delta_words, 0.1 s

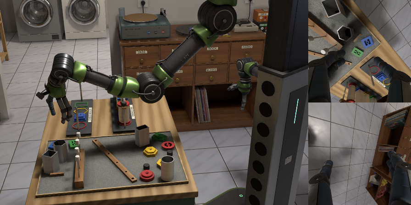R 463 987 2071, -20 86 47, -34 -51 79, 126, tips 0 -75 146, 12 74 147, -12 74 147. L -383 728 1389, 1 100 0, -72 1 69, 68, tips 0 43 145, 12 -41 147, -12 -42 146. Base. Camera 1717, -1 44 90, 100 1 0

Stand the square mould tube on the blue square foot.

R right 0i500500500m500500500 L left 7 down 10 near 83 ccw 12 tipleft 1 open 1t500500500i500499500m500499501
